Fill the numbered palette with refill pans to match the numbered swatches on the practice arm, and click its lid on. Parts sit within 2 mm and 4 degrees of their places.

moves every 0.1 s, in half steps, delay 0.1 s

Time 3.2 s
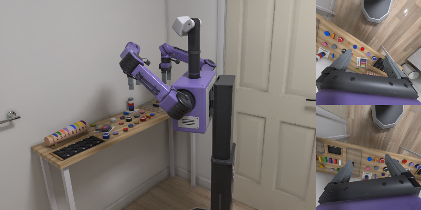C520 R508625719500600500468500405094e581607739 L460614653500600500468500405094e467563570

hold
L497500500
L490502501501498504500
L476508507504494513500
L458512511506490523500
L436516515508488531500e508492500
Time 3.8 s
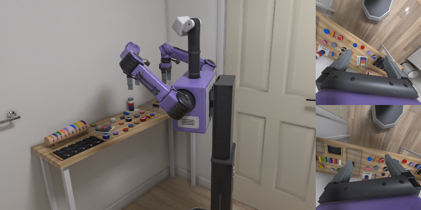C520 R508625719500600500468500405094e581607739 L458614654496600501470500405094e467563570

L419516518514486540500e513488499
L402512524520484548500e516484499
L390504528524484555500e516484499
L378494531528486560500e517482500
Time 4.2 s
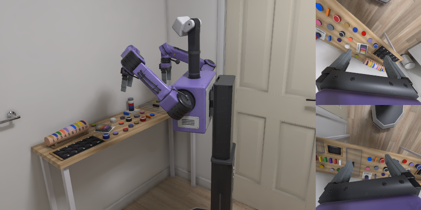C520 R508625719500600500468500405094e581607739 L441617658469595509479502402094e469561570

L375484533532490564500e518482499
L378474536536498565500e523480497
L385464538541506564500e524478496
L401458539541516558500e527476496
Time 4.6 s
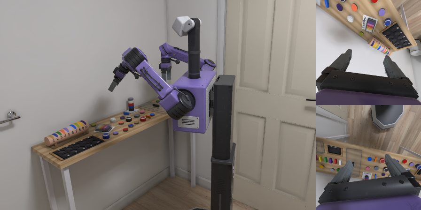C520 R508625719500600500468500405094e581607739 L420614664437574524480514403094e473558570

L421458539539524551500e528476494
L443466537535534541500e531476494
L466480528530542530500e531476494
L484500515521548516500e531476492
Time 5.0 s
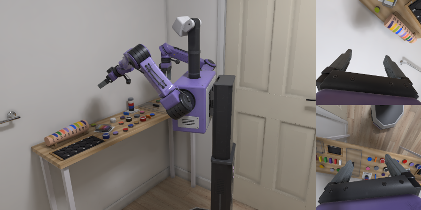C520 R508625719500600500468500405094e581607739 L409608669426550545462525411094e476555570

L496524493510548501500e528478492
L499552465497544489500e524482490
L496576431486536474500
L491598394476528465500e513490484
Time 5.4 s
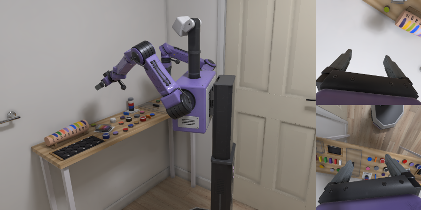C520 R508625719500600500468500405094e581607739 L408615666443549567439529427094e482551568

L489610359468516453500e509492483
L492616327458506449500e504494482
L501614305451494445500e507492487
L509602291446486446500e507494490
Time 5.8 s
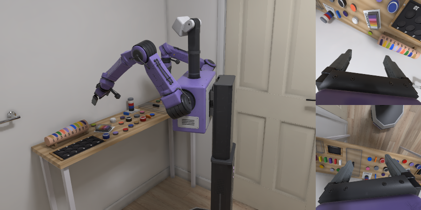C520 R508625719500600500468500405094e581607739 L406631644462571560440531426094e482550565

L518584288445478447500e507494490
L524568291446474452500e506496492
L528550301448472459500e506496492
L529534319452474463500e506496494
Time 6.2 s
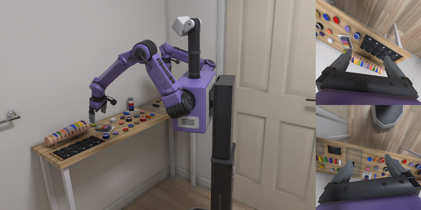C520 R508625719500600500468500405094e581607739 L410645609482593531458522412094e483549562

L529520345456476470500e504498496
L527512374465478476500e501498499
L522506405472482483500e503498500
L517502438480488489500e501498501
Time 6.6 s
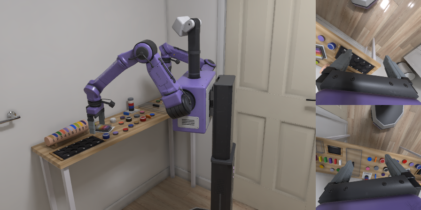C520 R508625719500600500468500405094e581607739 L415649583496600507474506404094e484548560

L507500468
hold
hold
hold
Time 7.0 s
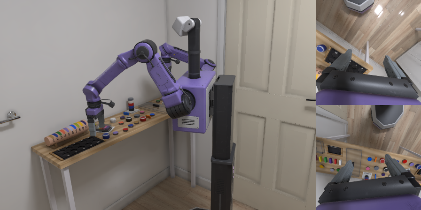C520 R508625719500600500468500405094e581606739 L416649577500600500478500402094e484548560

hold
B500500497
B500500489
B500500478
B500500467
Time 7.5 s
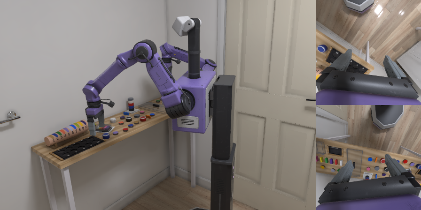C520 R510625720500600500466500406094e582606738 L415649579500600500476500403094e484548561

R503500503 L502498504 B500500458
B500500449
B500500441
R503500500 L502500501 B500500433
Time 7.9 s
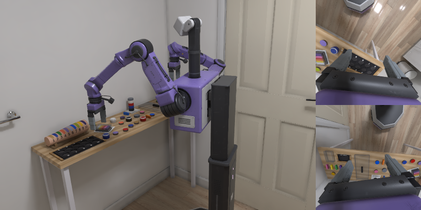C520 R525625725500600500455500411094e597606734 L413649597500600500464500407094e479548569

B500500427
B500500422
L502500501 B500500419
B500500417
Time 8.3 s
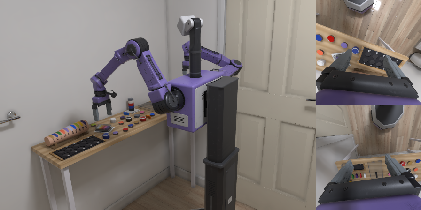C520 R551625728500600500437500423094e623606723 L415649628500600500445500417094e473548586

B500500416
L500500500 B500500416
B500500417
B500500420
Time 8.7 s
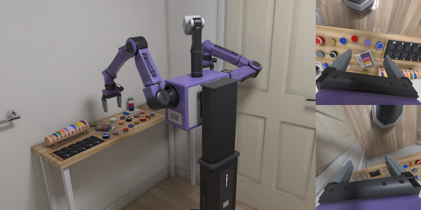C520 R580625726500600500420500440094e649606703 L424649661500600500426500432094e471548606

B500500424
B500500430
B500500437
L498500498 B500500445
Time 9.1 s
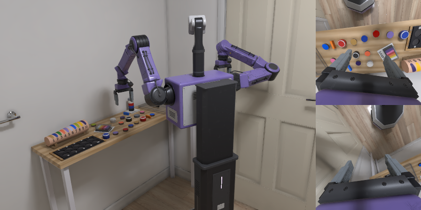C520 R605625717500600500409500458094e668606680 L439649687500600500414500449094e473548624

B500500454
B500500463
R498500500 L498500498 B500500473
R496500501 B500500483
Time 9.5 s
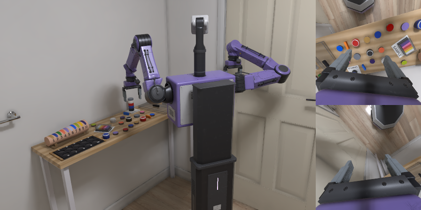C520 R619625710500600500405500470094e677606663 L450649701500600500408500461094e476548636

L495500497 B500500493
R496498501 B502500492
L498500498 B505500483
R500500500 L500500502 B508500469
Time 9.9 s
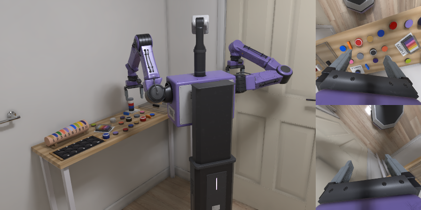C520 R622625708500600500404500473094e679606660 L452649704500600500407500464094e477548638

B511500456
L505500505 B514499445
R504500501 B516499436
B517499429
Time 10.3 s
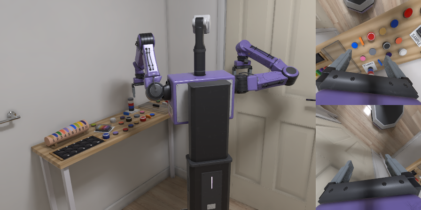C520 R634625703500600500401500486094e683606649 L466649722500600500403500476094e480548651

B519499424
R501500497 L502498499 B520499420
B520499419
B520498419
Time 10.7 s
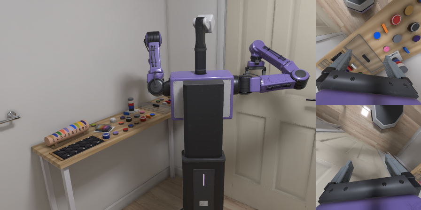C520 R652625691500600500400500508094e688606628 L492649747500600500400500498094e490548674

B519499422
B518499428
B516499436
B514499443
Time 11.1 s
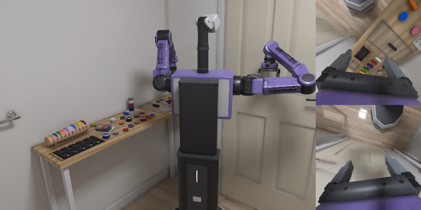C520 R668625674500600500405500532094e688606601 L526649766500600500402500522094e509548698

L497500500 B511499454
R499498501 B509499466
L496500499 B506500479
B503500491
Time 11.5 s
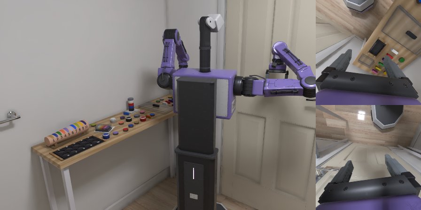C520 R674625666500600500409500541094e686606592 L542649772500600500405500532094e517548705

R496500502 L494500501
L496500499
hold
hold
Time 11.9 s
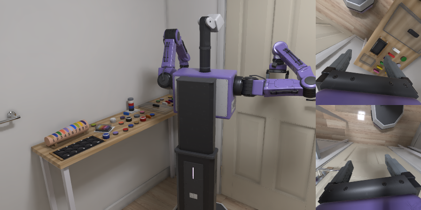C520 R674625666500600500409500542094e686606591 L542649772500600500405500533094e519548706

hold
hold
hold
hold
E507500
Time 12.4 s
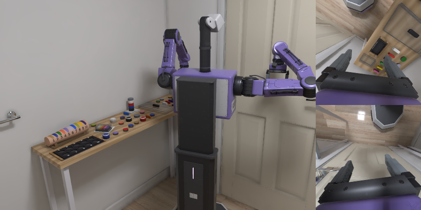C520 R674625666500600500409500542094e686606591 L542649772500600500405500533094e519548706

E528500
E559500
E593500
E623500
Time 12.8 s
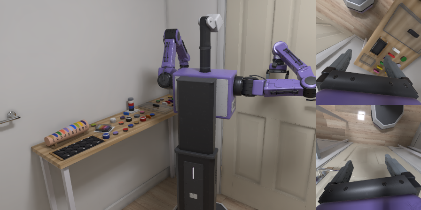C520 R674625666500600500409500542094e686606591 L542649772500600500405500533094e519548706

E642500
E650500
E644500
E627500
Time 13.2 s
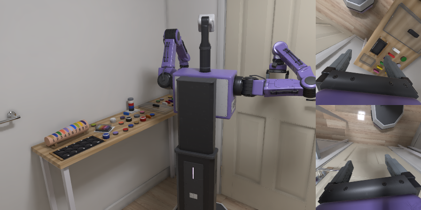C520 R674625666500600500409500542094e686606591 L542649772500600500405500533094e519548706

E597500
E561500
hold
hold
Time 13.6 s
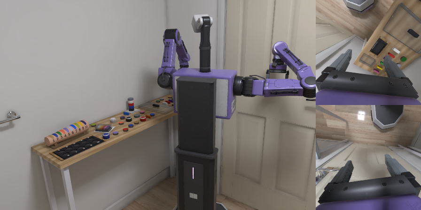C520 R674625666500600500409500542094e686606591 L542649772500600500405500533094e519548706

hold
hold
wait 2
L483502516500496500460
L466506537500492500460
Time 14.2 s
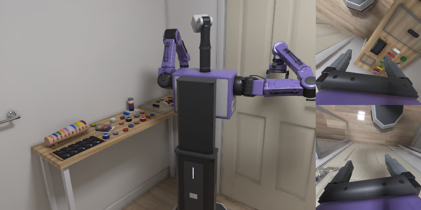C520 R674625666500600500409500542094e686606591 L542649772500600500405500533094e519548706

L443516562500486500468
L429526579500484500500
L420538589500480500500
L417546592500480500500
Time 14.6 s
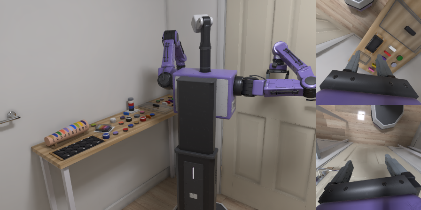C520 R674625665500600500409500542094e686606591 L535651780500600500404500527048e516551712

L414552594500480500500
L414554594502480500500
L414558594502480500500
L415560592502480500500
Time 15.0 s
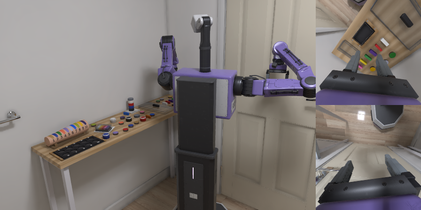C520 R674625666500600500409500542094e686606591 L521659796500600499401501515048e512561725

L417564591502480500500
L420566589502480500500
L428566581502480500500
L437564571502482500500
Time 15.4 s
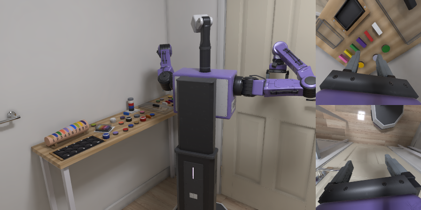C520 R674625666500600500409500542094e686606591 L505671813500600499400500502048e505582739

L454556550502486500500
L471544532502490500500
L488526515
hold
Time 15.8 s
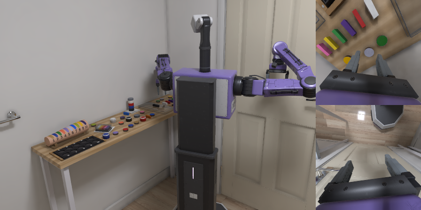C520 R674625666500600500409500542094e686606591 L497680821500600499400500495048e503594743

hold
hold
hold
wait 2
L500520502
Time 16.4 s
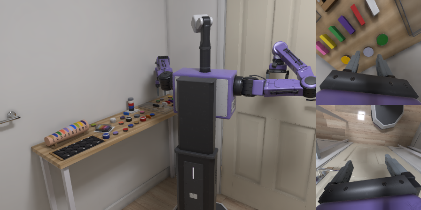C520 R674625666500600500409500542094e686606591 L497681822500600500400500494048e503596744

L500542502
L498554501
L500548502
L500528502
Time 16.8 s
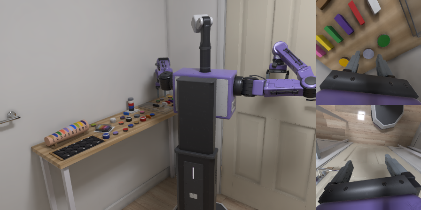C520 R674625666500600500409500542094e686606591 L497687822500600500400500494048e503602745

hold
hold
L500500498500500500483
hold
